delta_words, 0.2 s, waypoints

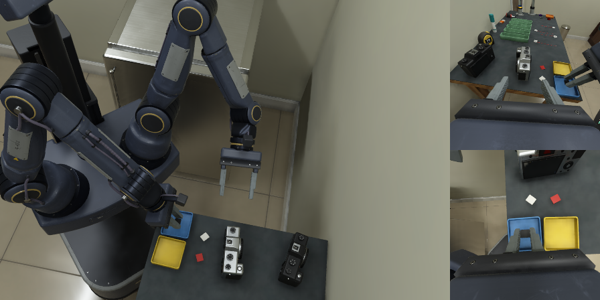R -47 1112 430, 42 91 -6, -15 0 -99, 20. L 115 1039 487, -8 50 -86, -100 0 9, 70. Camera 2012, 7 86 51, 100 -8 0

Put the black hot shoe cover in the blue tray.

R right 0 tipaway 0 close 20 L right 1 up 2 away 1 tipaway 0
